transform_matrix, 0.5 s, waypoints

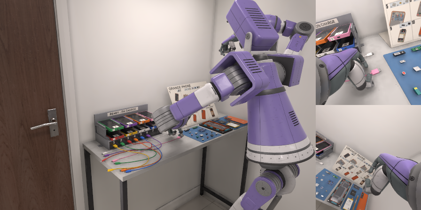R 400 -274 1332, 0 0 -100, 100 0 0, 11, tips 17 28 106, 17 66 108, 6 43 74, -10 40 66. L 455 80 867, 2 -34 -94, -99 -11 2, 12, tips 18 -28 106, 18 -67 108, 6 -43 74, -10 -40 66. Base. Camera -479 1000 1428, 74 -61 -27, -63 -77 1
right matrix: -0.002 1.000 0.001 0.400 1.000 0.002 0.000 -0.274 0.000 0.001 -1.000 1.332; gripper: 0.011; thumb: 0.017 0.028 0.106; index: 0.017 0.066 0.108; middle: 0.006 0.043 0.074; ring: -0.010 0.040 0.066
left matrix: 0.111 -0.994 0.019 0.455 -0.933 -0.111 -0.343 0.080 0.343 0.020 -0.939 0.867; gripper: 0.012; thumb: 0.018 -0.028 0.106; index: 0.018 -0.067 0.108; middle: 0.006 -0.043 0.074; ring: -0.010 -0.040 0.066
base: 0.000 0.000 0.000

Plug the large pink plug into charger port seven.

right matrix: -0.002 1.000 0.000 0.400 1.000 0.002 0.000 -0.274 0.000 0.000 -1.000 1.331
left matrix: 0.094 -0.995 0.020 0.458 -0.933 -0.095 -0.346 0.064 0.346 0.014 -0.938 0.852; thumb: 0.018 -0.028 0.107; ring: -0.010 -0.040 0.065
